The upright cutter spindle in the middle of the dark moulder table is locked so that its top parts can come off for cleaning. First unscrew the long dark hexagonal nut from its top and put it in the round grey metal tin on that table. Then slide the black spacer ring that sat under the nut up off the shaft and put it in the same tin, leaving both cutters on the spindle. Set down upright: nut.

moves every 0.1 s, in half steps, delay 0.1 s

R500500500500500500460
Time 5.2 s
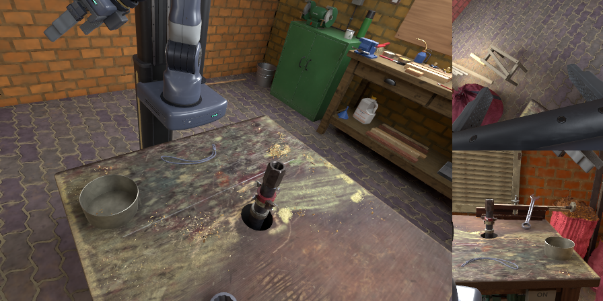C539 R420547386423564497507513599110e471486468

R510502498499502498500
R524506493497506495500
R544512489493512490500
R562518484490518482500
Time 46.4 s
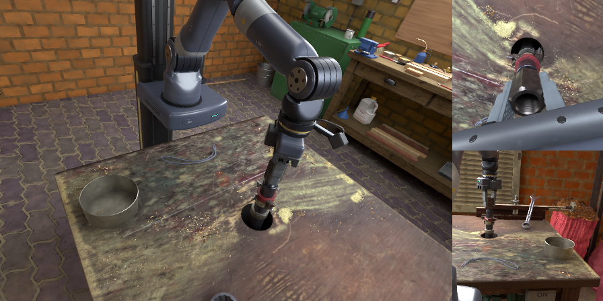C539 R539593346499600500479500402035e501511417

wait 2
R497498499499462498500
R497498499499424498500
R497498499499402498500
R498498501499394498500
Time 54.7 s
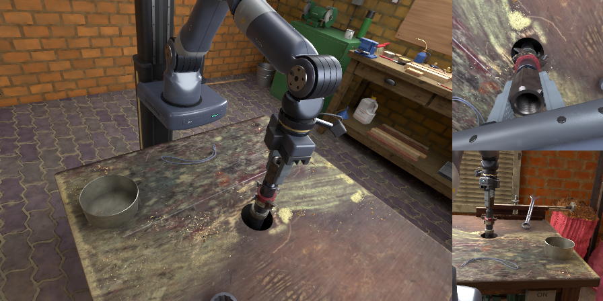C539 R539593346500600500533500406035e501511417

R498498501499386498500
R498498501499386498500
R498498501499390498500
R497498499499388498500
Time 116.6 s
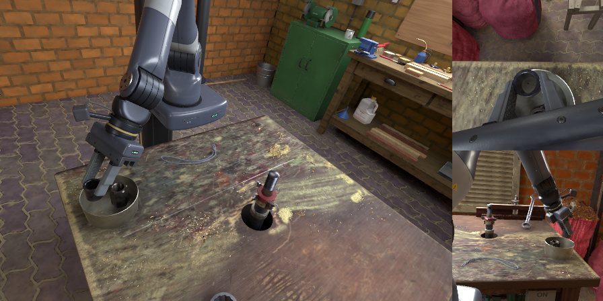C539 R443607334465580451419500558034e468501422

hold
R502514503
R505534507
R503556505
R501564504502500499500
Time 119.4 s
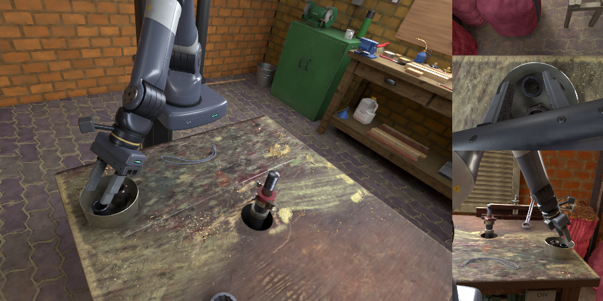C539 R444609335465580451418500558044e468500423

R521428530
R521442530500500500536
R515460521
R508478512
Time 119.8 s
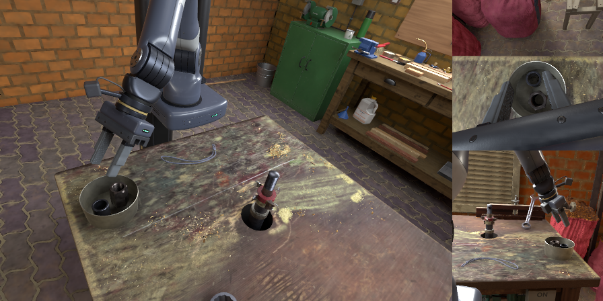C539 R448596341465580451418500558046e470495433

R503490505
hold
hold
hold
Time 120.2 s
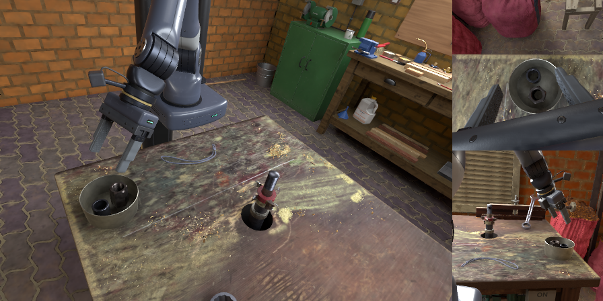C539 R449593342465580451418500558080e470493436

hold
hold
hold
hold
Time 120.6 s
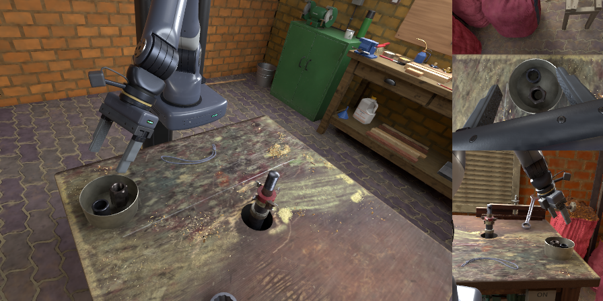C539 R449593342465580451418500558080e470494436

R500500500
hold
hold
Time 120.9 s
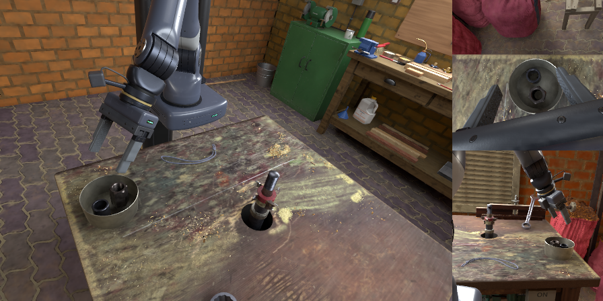C539 R449593342465580451418500558080e470494436

R498500501
hold
hold
hold
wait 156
done
